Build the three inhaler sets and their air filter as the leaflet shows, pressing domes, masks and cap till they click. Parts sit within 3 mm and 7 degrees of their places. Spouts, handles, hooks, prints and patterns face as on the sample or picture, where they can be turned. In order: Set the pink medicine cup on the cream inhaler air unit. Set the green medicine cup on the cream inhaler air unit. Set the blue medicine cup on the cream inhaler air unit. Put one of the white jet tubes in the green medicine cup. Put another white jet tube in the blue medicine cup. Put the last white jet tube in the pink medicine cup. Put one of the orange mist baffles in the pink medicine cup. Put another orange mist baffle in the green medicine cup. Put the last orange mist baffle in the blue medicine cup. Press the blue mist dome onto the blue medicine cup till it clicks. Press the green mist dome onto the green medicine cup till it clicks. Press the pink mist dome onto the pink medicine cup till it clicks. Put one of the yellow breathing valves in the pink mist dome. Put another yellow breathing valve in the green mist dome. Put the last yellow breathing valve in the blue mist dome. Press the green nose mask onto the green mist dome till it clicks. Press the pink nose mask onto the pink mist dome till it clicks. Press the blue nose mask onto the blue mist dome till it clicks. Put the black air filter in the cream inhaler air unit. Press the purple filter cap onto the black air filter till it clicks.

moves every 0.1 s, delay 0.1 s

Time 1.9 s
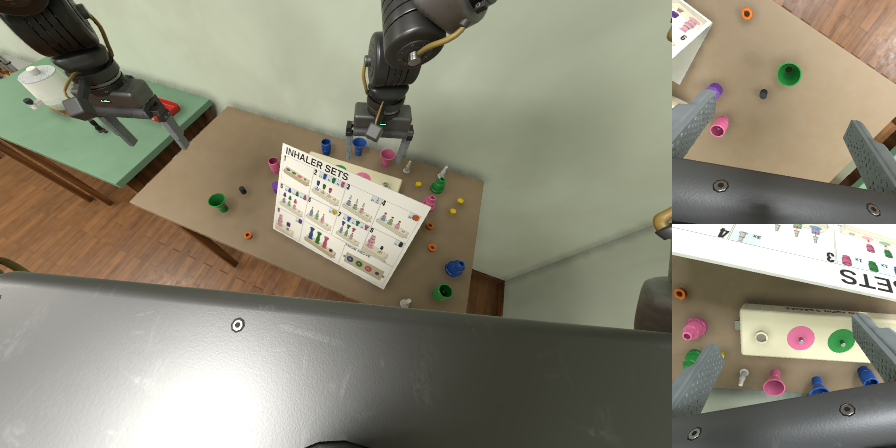C562 R523603350500600500400500508110e559495311 L402589346500600500400500508110e376494293

hold
B500500496
B500500487
B500500473
R502500500 L502499501 B500500460
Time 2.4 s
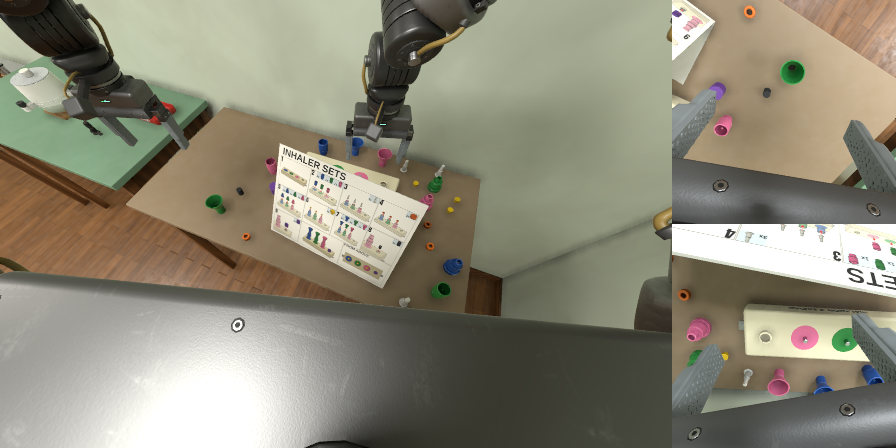C562 R523602350500600500400500508110e559495311 L402589346500600500400500508110e376494292

L504499501 B500500448
R504500500 L504499501 B500500440
B500500432
B500500428
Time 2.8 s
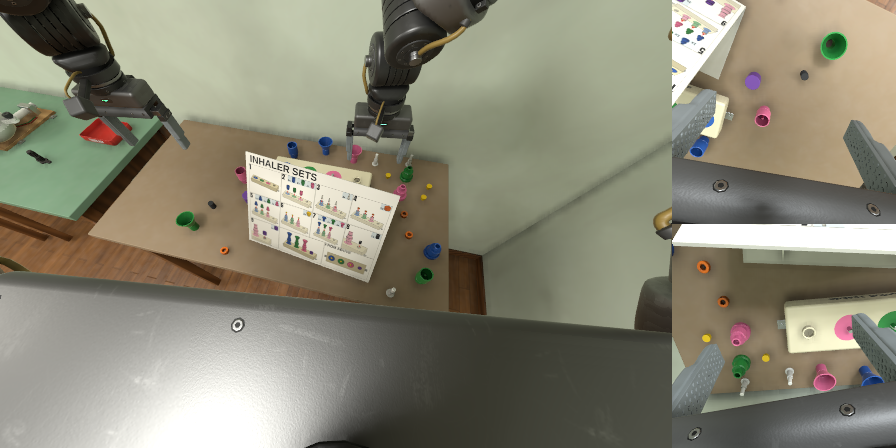C562 R523603350500600500400500508110e560494310 L402589346500600500400500508110e376494293

R500500499 B500500425
L501500500 B500500426
B500500430
B500500435
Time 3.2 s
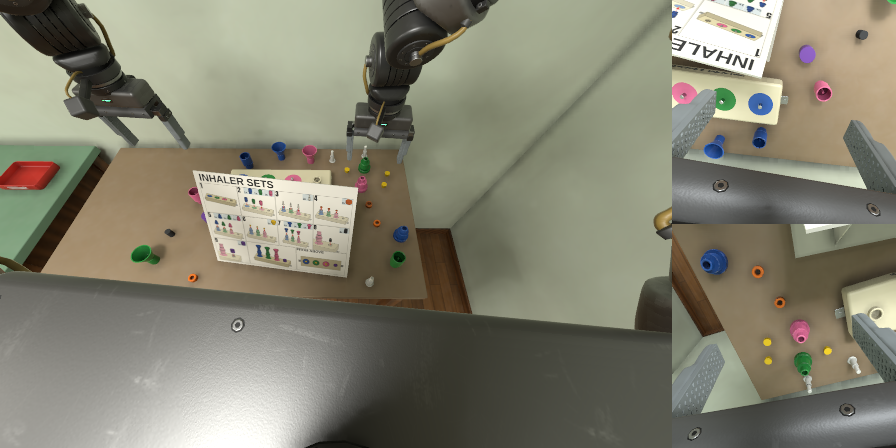C562 R523603350500600500400500508110e557494312 L402589346500600500400500508110e375494290

B500500442
B500500451
L498500498 B500500463
B500500477
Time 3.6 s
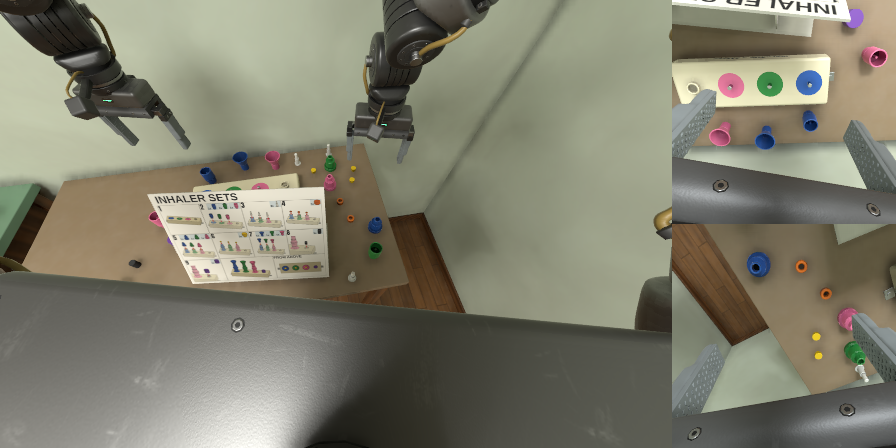C562 R523603350500600500400500508110e559494311 L402589346500600500400500508110e376494294

R498499500 B500500489
R497499500 L497500499
hold
hold
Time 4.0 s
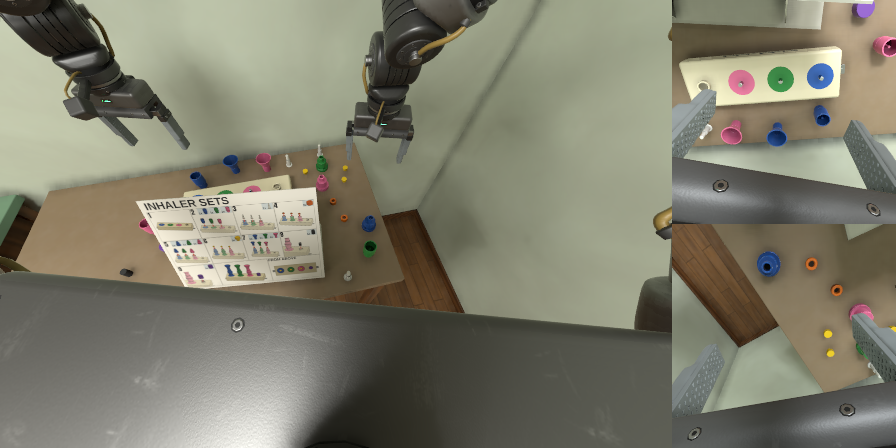C562 R523602350500600500400500508110e560494311 L402589346500600500400500508110e376494294

hold
hold
hold
hold
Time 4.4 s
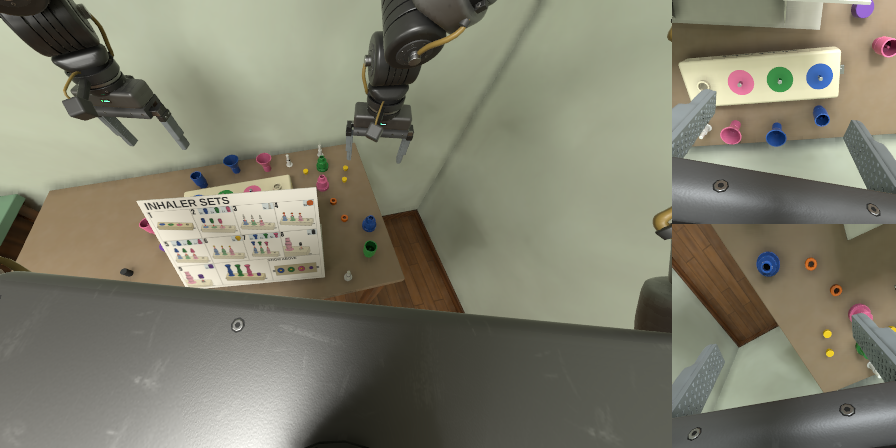C562 R523602350500600500400500508110e559494311 L402589346500600500400500508110e376494293

hold
hold
L498499500
L495498500501499500500
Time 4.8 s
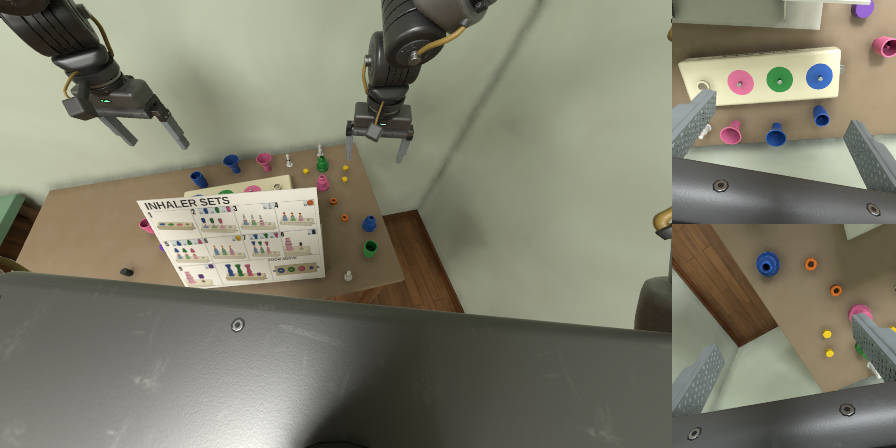C562 R523602350500600500400500508110e560494311 L402589346500600500400500508110e376494293

L489496500
L483495499502498501500
L478494498503497502500e493496487
L474492497503497502500e492495484
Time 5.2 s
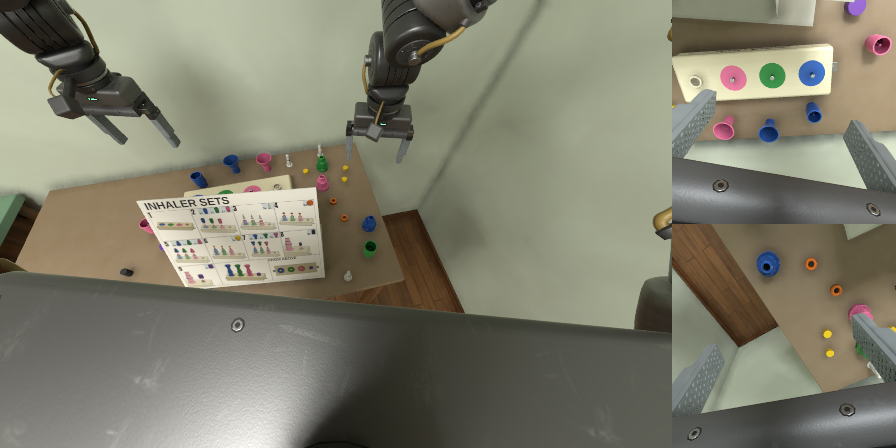C562 R523602350500600500400500508110e559494311 L395587345499600503400499505110e374494289

L469491496503496501500e490496481
L465491494503496501500e487498477
L461491492504495502500e485500475
L458493489504495502500e484502473
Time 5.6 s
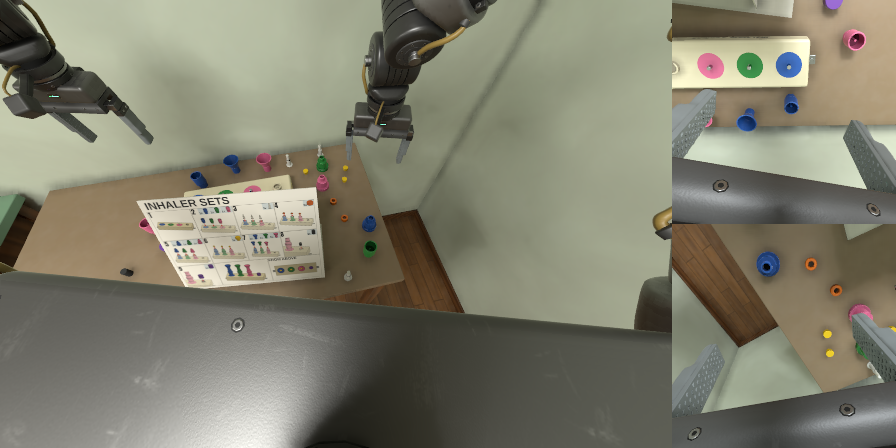C562 R523603350500600500400500508110e559494311 L383583343498600507400497500110e370493283

L455494486504495501500e483503470
L454497482504495501500e482506469
L454499480503494500500e481509468
L455503477503494500500e481512468
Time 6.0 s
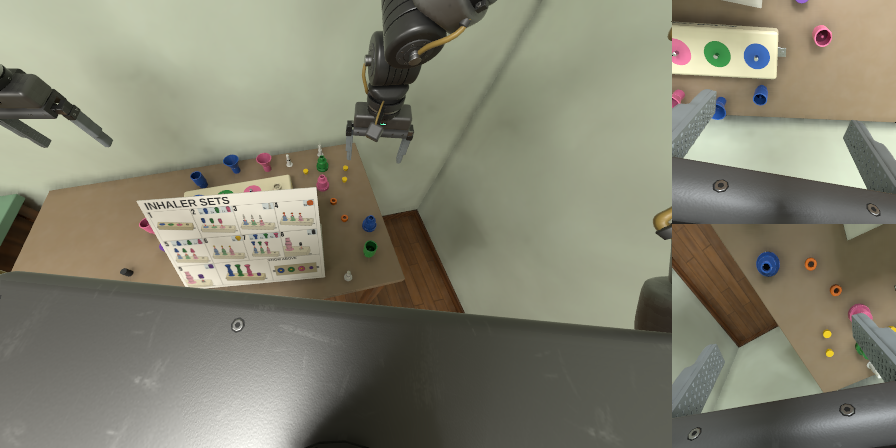C562 R523602350500600500400500508110e559494311 L363582336496599513400497492110e361495267

L457508475502495499500e481515468
L460514473502496499500e482519469
L464519472501497498500e482523471
L468524472501498497500e482527473
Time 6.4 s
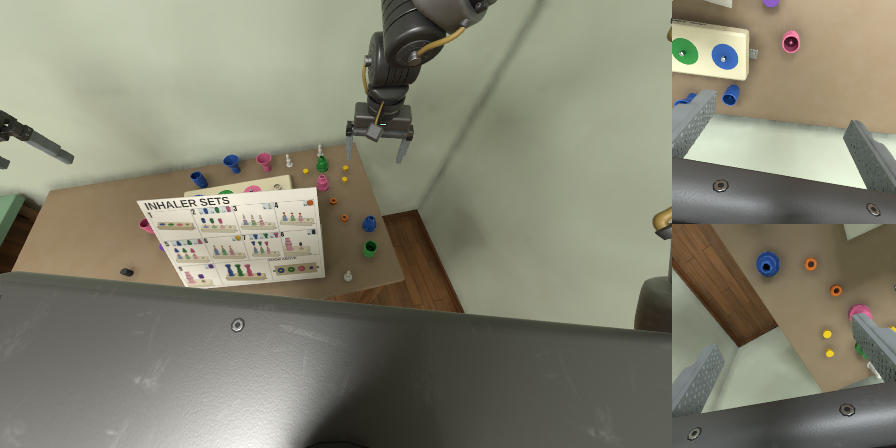C562 R523602350500600500400500508110e560494311 L348586327497599515401499486110e355501257

L473529473500499496500e483530476
L479534475500501496500e484534478
L485538478499502496500e486535484
L492540481499504496500e488535489
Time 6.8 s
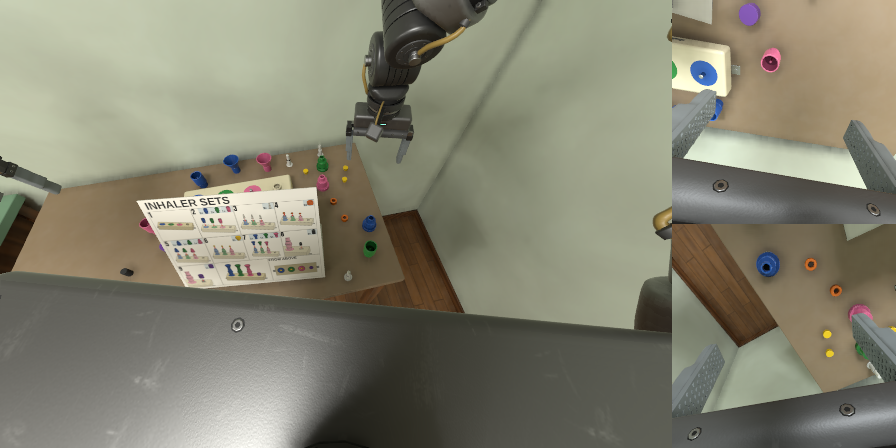C562 R523602350500600500400500508110e560495311 L338598316503599516401505486110e348513247

L498542485498505495500e489538493
L504543489498507495500e491538499
L508543494498509495500e493537505
L512541498498511496500e494537507
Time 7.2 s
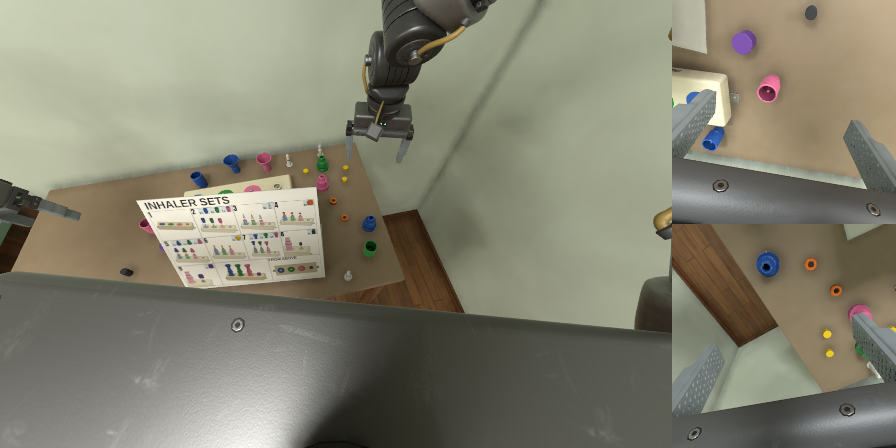C562 R523602350500600500400500508110e560494311 L337615310511598513401512494110e344528244

L515538502498512497500e496534512
L517534506498513498500e497529516
L518531508498515498500e500526522
L517525512498516499500e502521524
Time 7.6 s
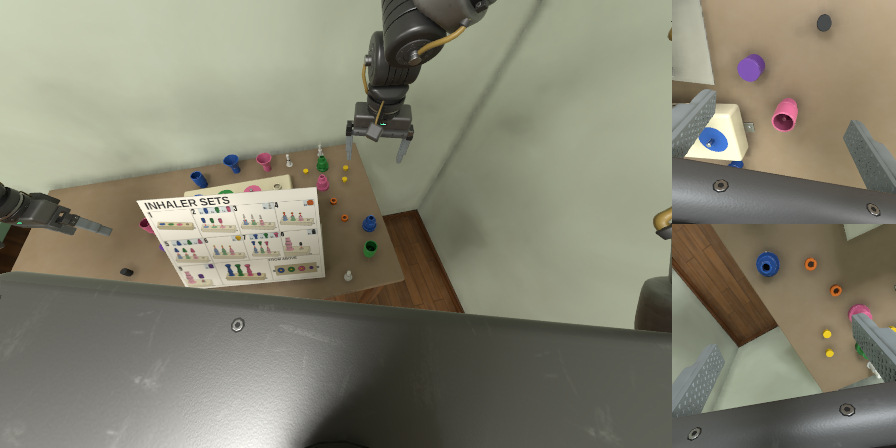C562 R523602350500600500400500508110e560495311 L343631312518598508402517512110e342542248

L516522513498516500500
L515518513498516501500
L512512515499516502500e504512524
L509507516499516504500e505507524
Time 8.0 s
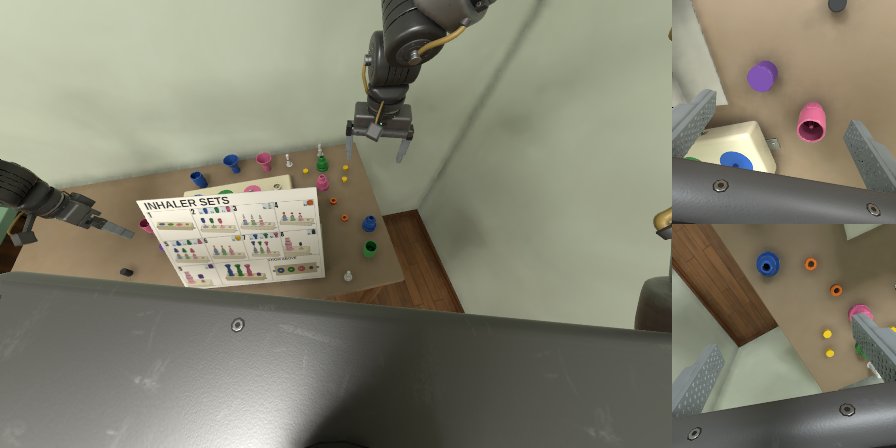C562 R523602350500600500400500508110e560494311 L350640318519598500408517536110e343551261

Re500499500 L506504517500515505500e506498526
L504501517499515505500e506494526
L500496517499515506500e507492525
L498493516499514506500e506492523
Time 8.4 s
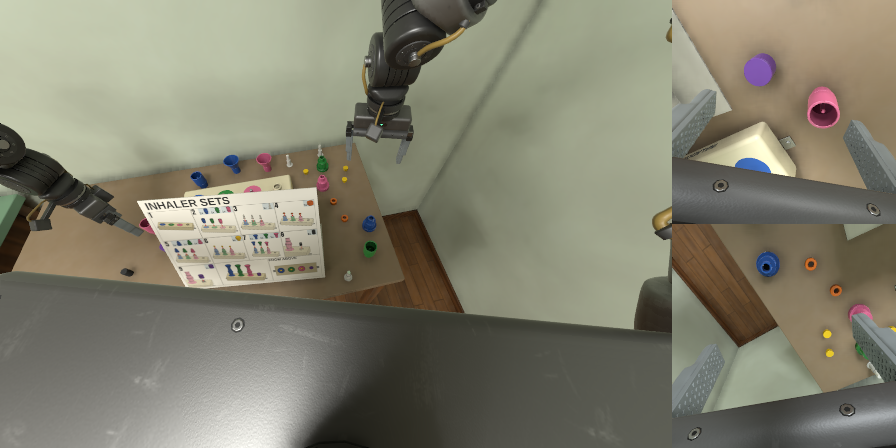C562 R523603350500600500400500508110e559494311 L352641324513599497416512553110e345551269

L496493513499512506500e506491518
L494491513500511506500e505490516
Re500499500 L493489512500510506500e506489515
L493489510499509506500e507490514
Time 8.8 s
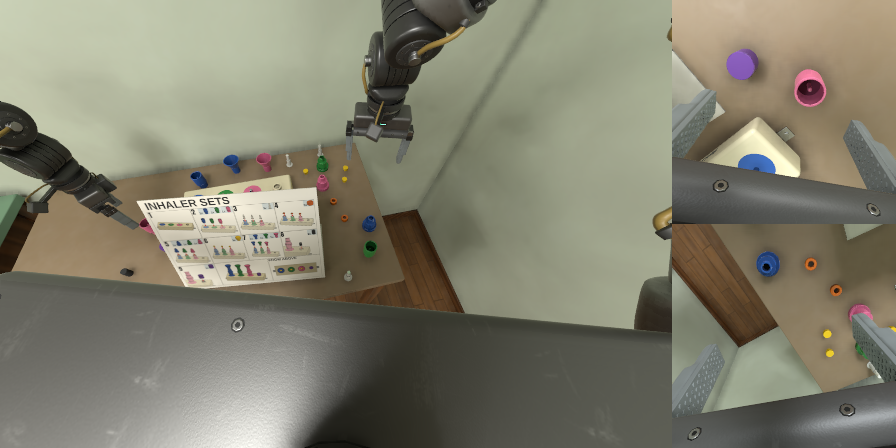C562 R523603350500600500400500508110e559495311 L349638330504600494425506566110e348548277

L493489509499507505500e505491511
L493490508499506505500e504491509
L493491506500505504500e504491507
L494492504500504504500
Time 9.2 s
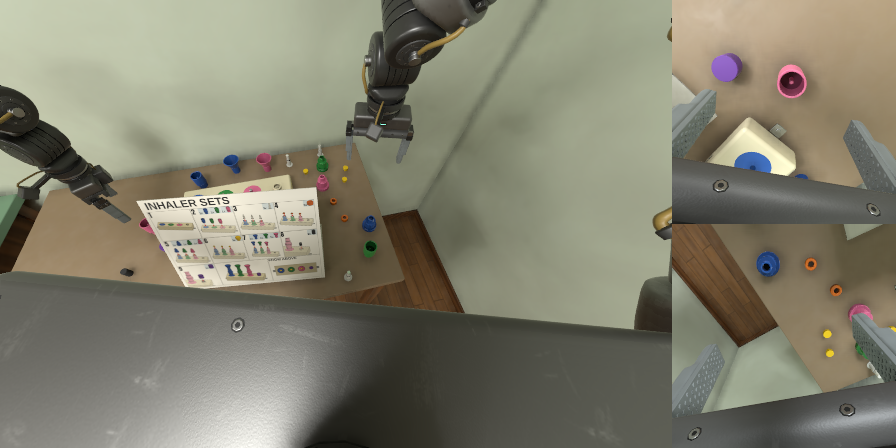C562 R523603350500600500400500508110e559494310 L346634333496600493432502574110e350543281

L496494503500503503500
L498496502
L499498501
hold
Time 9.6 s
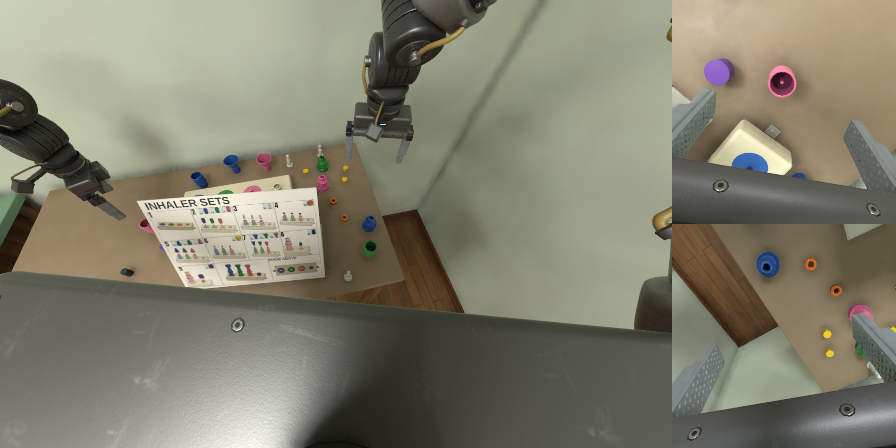C562 R523603350500600500400500508110e559494311 L345631335492599493435500576110e351541283

hold
L500509499499501501460
L500520499498501502460
L499530499497500503460
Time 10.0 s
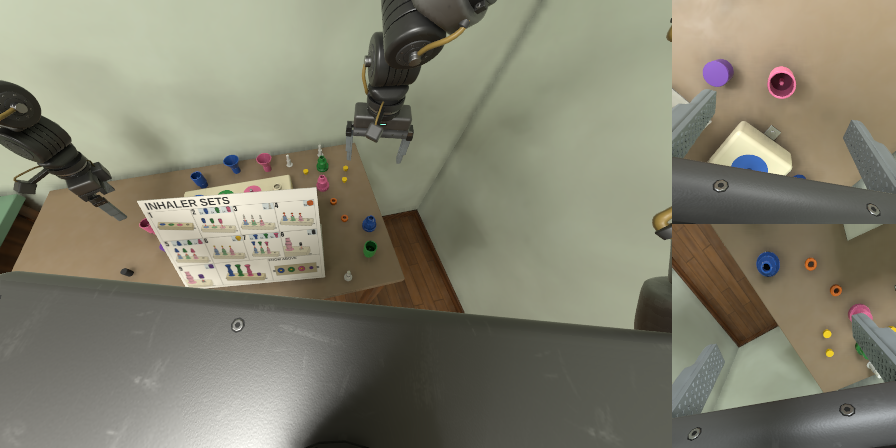C562 R523603350500600500400500508110e559494311 L345634335491599493436500576110e351542284

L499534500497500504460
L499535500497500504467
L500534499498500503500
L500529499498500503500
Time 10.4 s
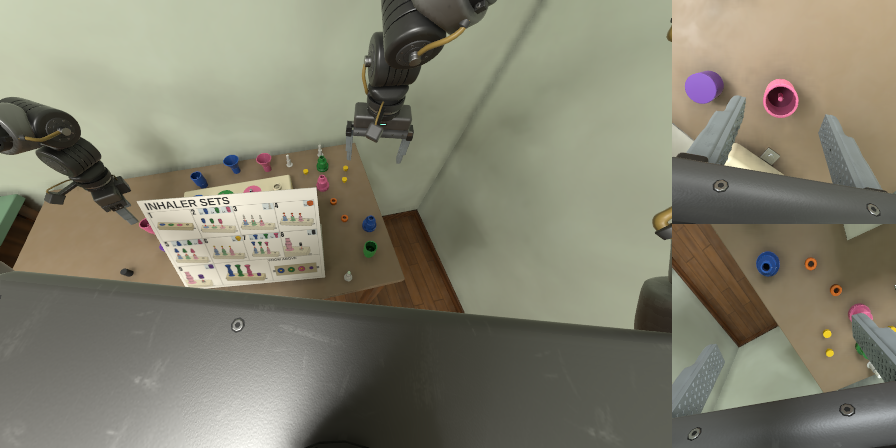C562 R523603350500600500400500508110e559494310 L344648334486598488435500576060e354547290

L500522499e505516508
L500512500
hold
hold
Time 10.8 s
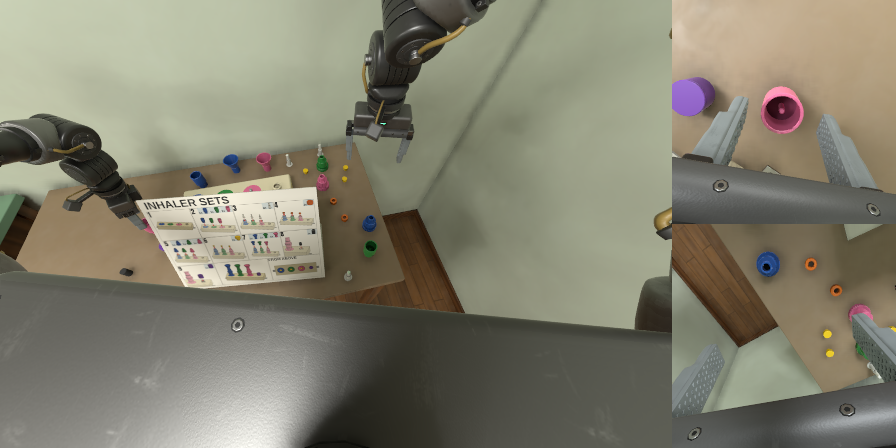C562 R523602350500600500400500508110e559494310 L344655334484598486435500576060e357552294

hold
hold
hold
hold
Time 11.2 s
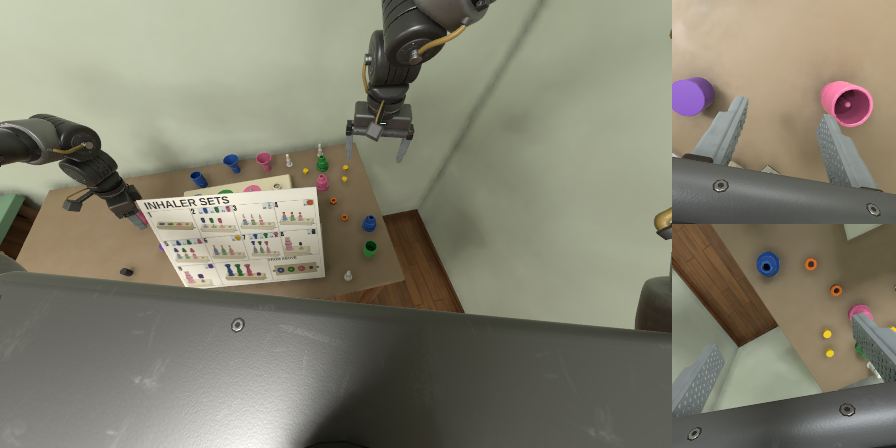C562 R523602350500600500400500508110e559494310 L344655334484598487436500576060e356552294

hold
L495496503500503501500
L489493507500506501500
L483493511500509500500
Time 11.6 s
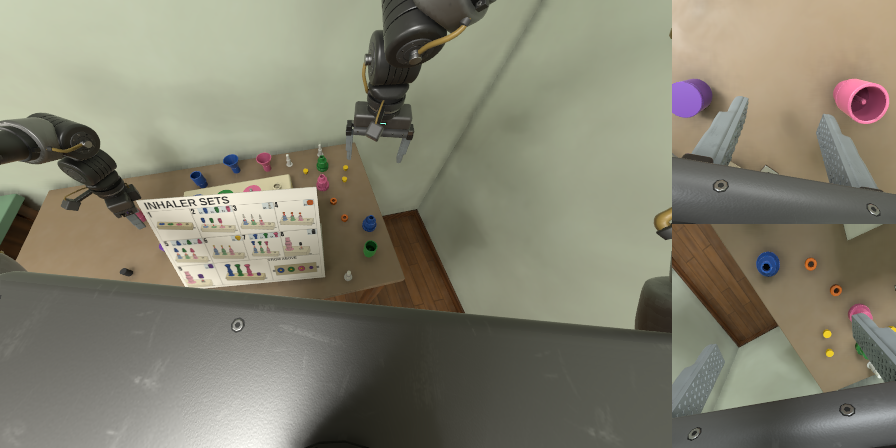C562 R523602350500600500400500508110e559494310 L343654335483598487438500578060e357552294

L481496513500511500500
L480499514500512500500
L480501513500511500500
L483504511500509500500
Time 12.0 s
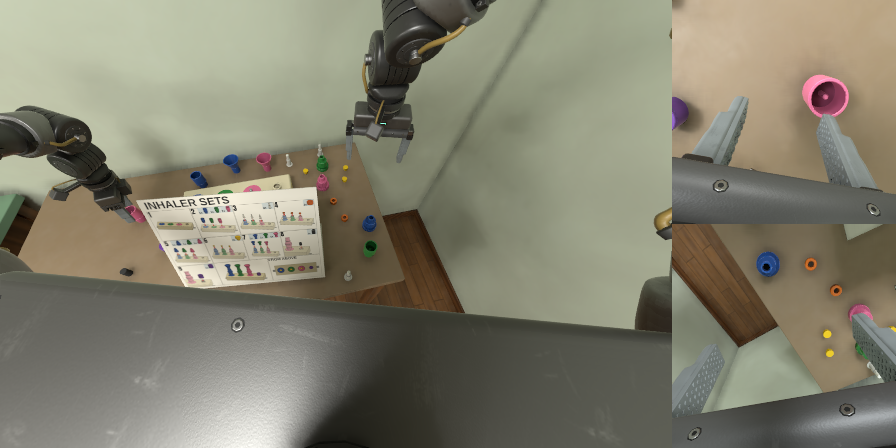C562 R523602350500600500400500508110e559494310 L335653340482598490450500587060e358552297

L488506508500507501500
L493505505500504501500
hold
hold
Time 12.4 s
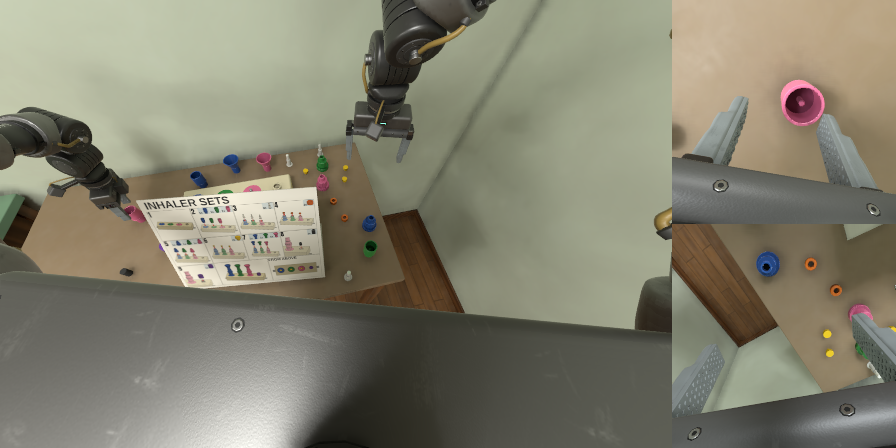C562 R523602350500600500400500508110e559494310 L330655343481598491457500590060e361554300

hold
L494503504
L489506508e510516511
L489508507e511517509
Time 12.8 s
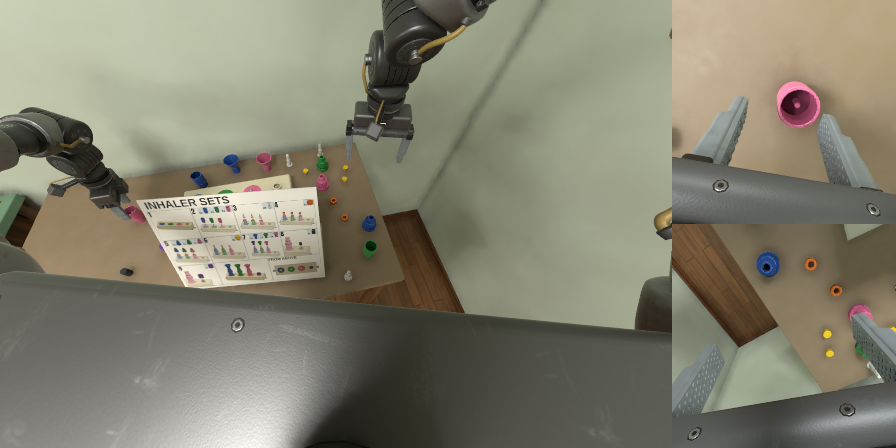C562 R523602350500600500400500508110e559494311 L329656344481598491457500590060e362555301

L493511504e509516507
L496518502
L499524500
L500517499
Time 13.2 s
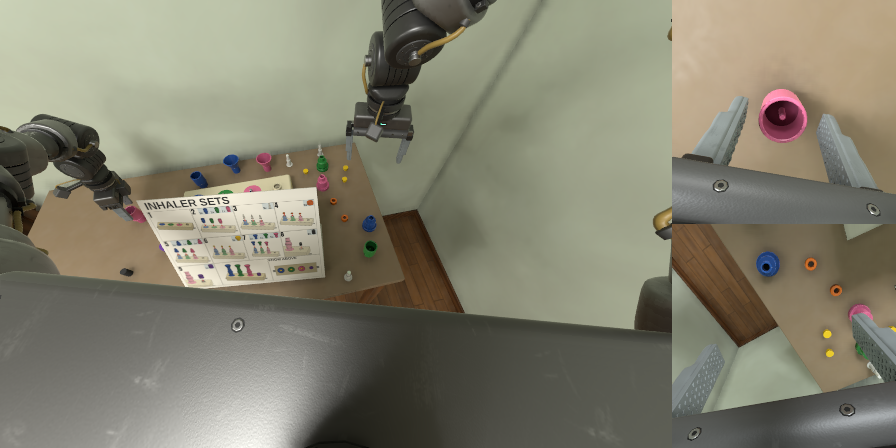C562 R523602350500600500400500508110e559494310 L326662346481598491457500590060e366563305

L500507500
hold
L501500500500500500475
hold
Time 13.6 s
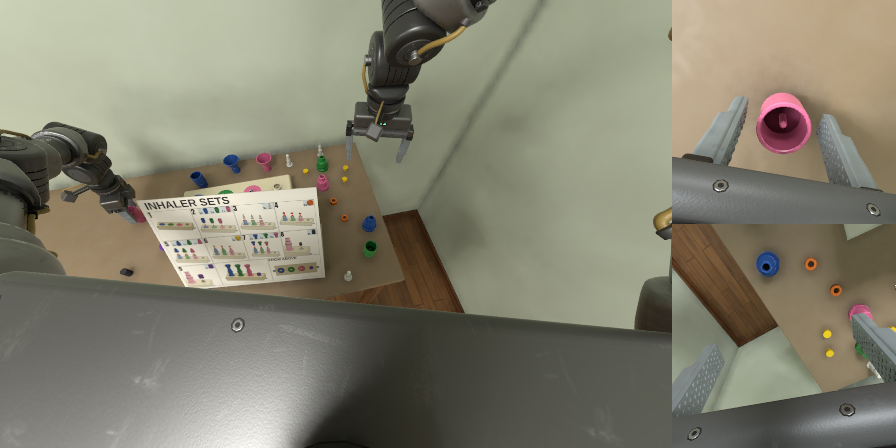C562 R523602350500600500400500508110e559494310 L326665346481598491457500590060e368567306

hold
L500499500
hold
hold
L500500499500500500495
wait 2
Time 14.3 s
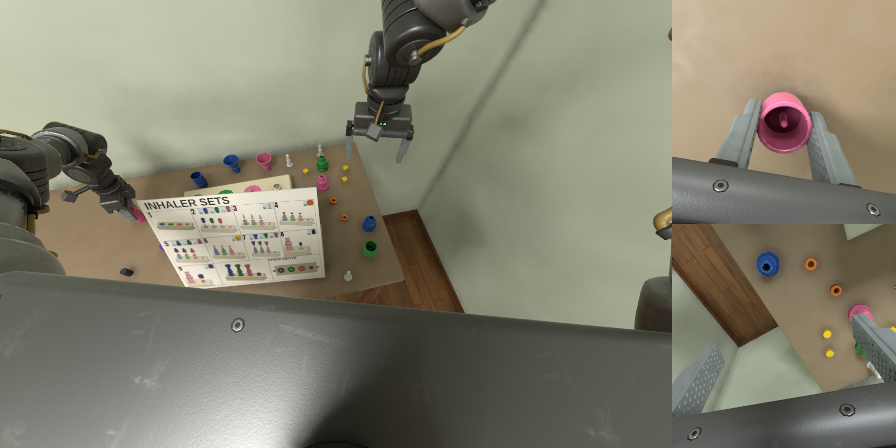C562 R523602350500600500400500508110e559494310 L326665346481598491457500590039e368567306

L500499500
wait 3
L505490501500502500500
L511482502500503500500
L522478504500507500500
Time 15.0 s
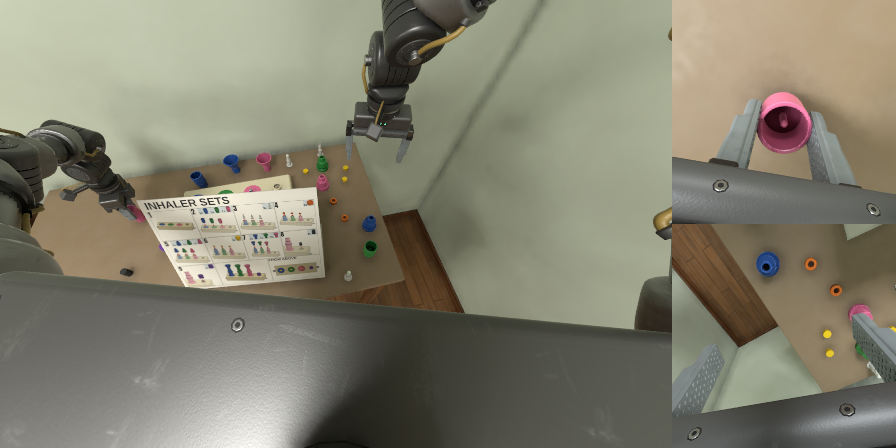C562 R523602350500600500400500508110e559494310 L327663346481598491459500591039e368565305

L534479507500510500500
L543478509500513500500
L548478510500514499500
L550478511500515499500
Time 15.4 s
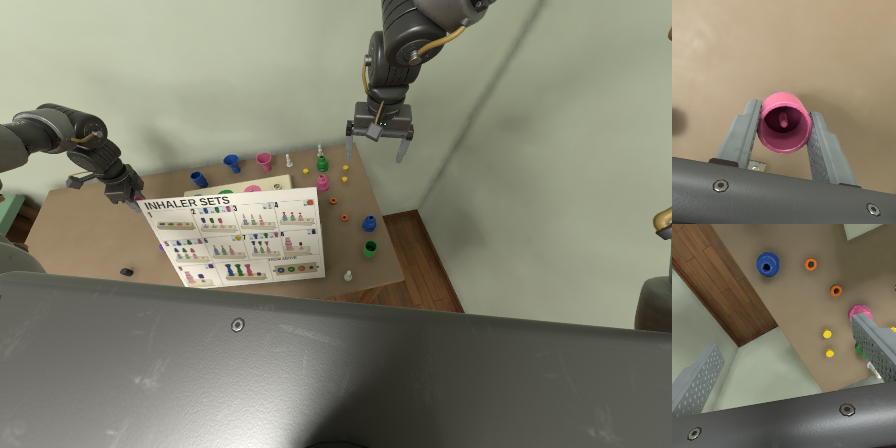C562 R523602350500600500400500508110e559494311 L341654349479598494473500596039e362556302

L549478510499515500500
L551479511499515500500e508484510
L552481511500516500500
L552484511500516499500
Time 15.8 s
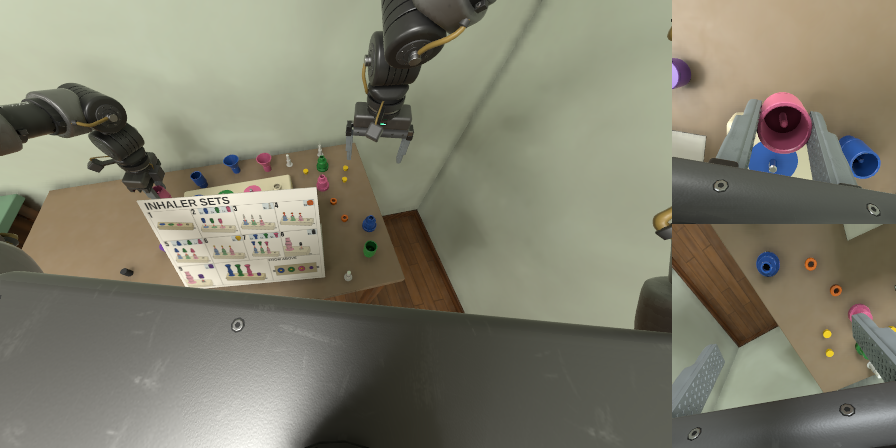C562 R523602350500600500400500508110e559494311 L362646354479598499494500600039e363550303

L553488511499516499500
L553493512499516500500
L554498511500516500500
L555501511500516500500e525497523
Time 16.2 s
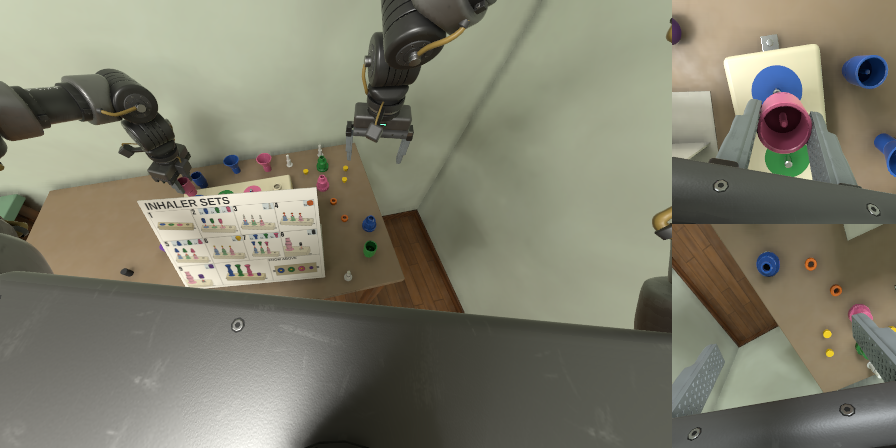C562 R523603350500600500400500508110e559494311 L383641359479598503517500599039e369547310

L554502511500516500500
L554501512500517500500
L554502511500517499500
L550503510500515499500
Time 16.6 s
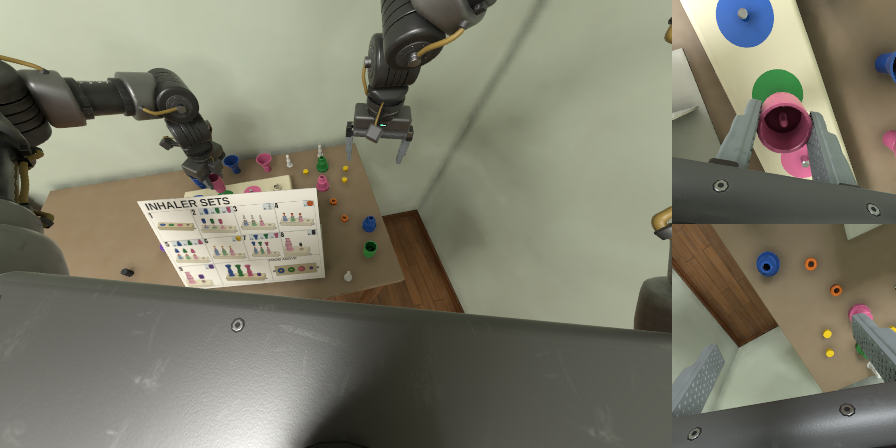C562 R523603350500600500400500508110e559495311 L405642364480598508540500592039e380547319

L543505509500513499500
L534507507500510500500
L525508505500507500500
L514505503500504500500
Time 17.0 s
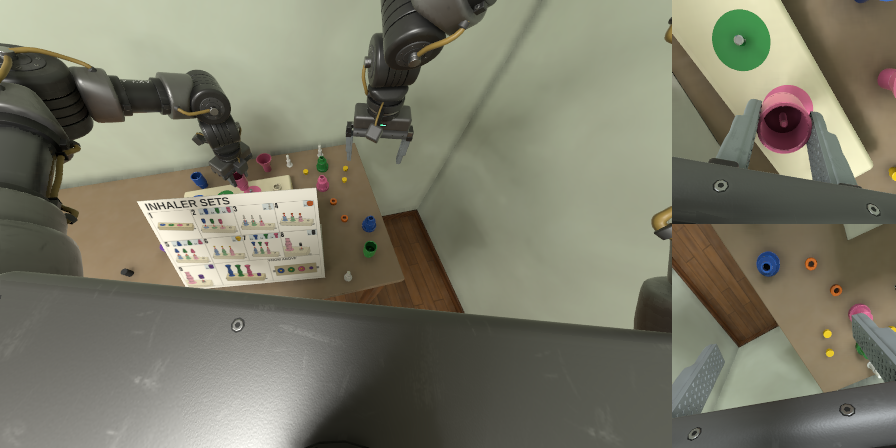C562 R523603350500600500400500508110e559495311 L422645367482598511555501584039e391549326

hold
hold
hold
L500500499
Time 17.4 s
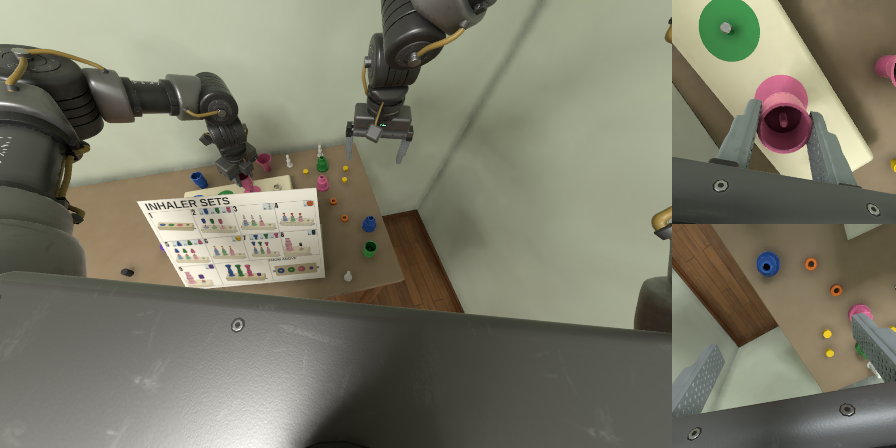C562 R523603350500600500400500508110e559495311 L424646368483598511557500582039e394550328

hold
L500505499
L500510499e502504501
L500514499e501506500
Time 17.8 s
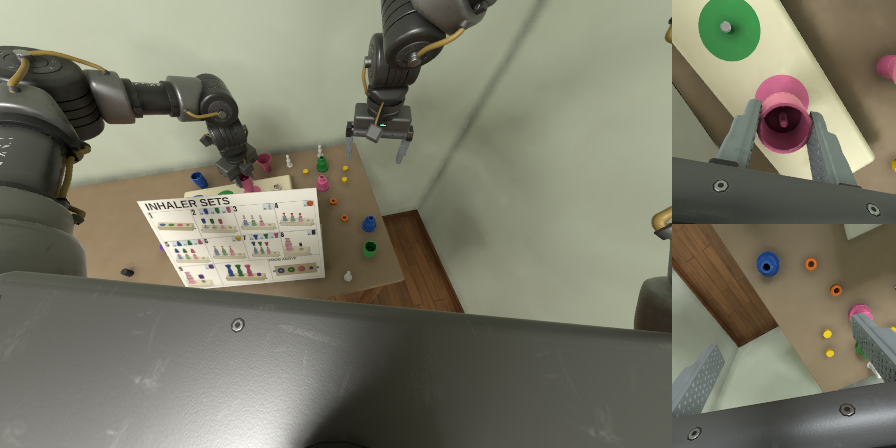C562 R523603350500600500400500508110e559495311 L424648367483598511557500582039e394550328

L500514500e503508501
L500513499e501507500
L499510499
L499506499
